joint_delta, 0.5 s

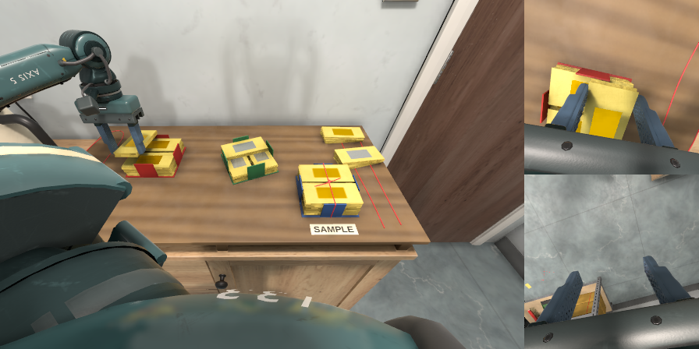R joints 115 100 -84 131 -72 115 -85, 252 -399 1039, 1 0 -100, 87 50 1, 76. L joints 86 106 -82 102 -84 101 -148, 254 555 948, -12 -8 -99, -57 82 0, 55. Torso joints 348. Base. Head 35 45. Camera 96 47 1278, 58 41 -71, 57 -82 0

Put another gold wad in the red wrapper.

R500501500500500500500500 L488492483485494473491497 B500500500
